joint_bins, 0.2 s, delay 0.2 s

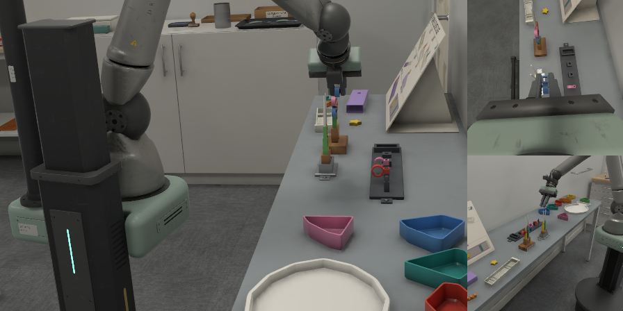R joints 73 15 10 115 -131 -52 -109, 365 -361 207, 63 14 -77, 22 -98 0, 13. Torso joints 471. Base. Camera -1138 -810 582, 86 41 -31, 41 -91 -7

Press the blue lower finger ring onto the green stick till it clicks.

124 124 129 135 128 134 130 0 128 128 128 128
